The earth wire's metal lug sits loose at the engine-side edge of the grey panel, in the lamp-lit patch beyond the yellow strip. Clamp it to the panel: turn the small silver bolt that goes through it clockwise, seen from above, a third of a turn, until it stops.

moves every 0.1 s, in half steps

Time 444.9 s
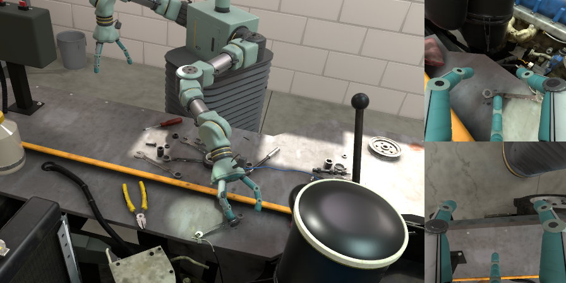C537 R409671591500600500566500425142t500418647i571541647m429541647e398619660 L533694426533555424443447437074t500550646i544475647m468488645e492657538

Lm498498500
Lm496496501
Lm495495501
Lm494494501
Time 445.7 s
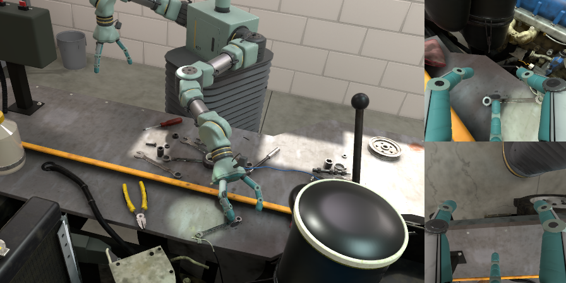C537 R409671591500600500566500425142t500418647i571541647m429541647e398619660 L534694426534554423443447437083t500550646i544475647m458477646e492657538

L501498504m497495500
hold
L501498504m496496501
L501492504
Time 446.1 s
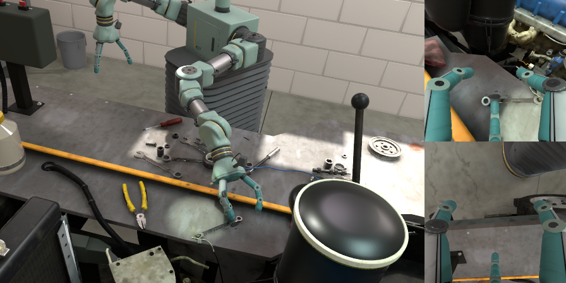C537 R409671591500600500566500425142t500418647i571541647m429541647e398619660 L534693426534554423443447437084t500550646i544475647m458475646e492657539

L500486502m495496501
L500480502
L501480504500498500500
R501498504 L498484512498494498500m500501500
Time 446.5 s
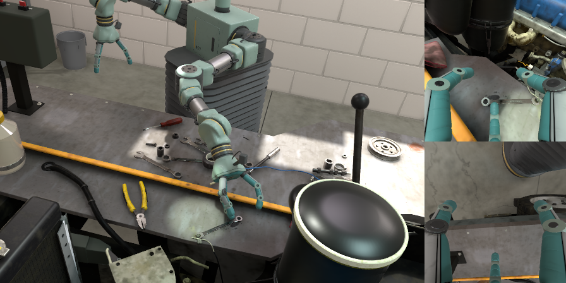C537 R409671591500600500566500425142t500418647i571541647m429541647e398619660 L534691426534554423443447437087t500550646i544475647m454472647e491656539

L495490521496490499500m502503499
L494496531494490499500
L501502534494494499500
L508508533494496499500
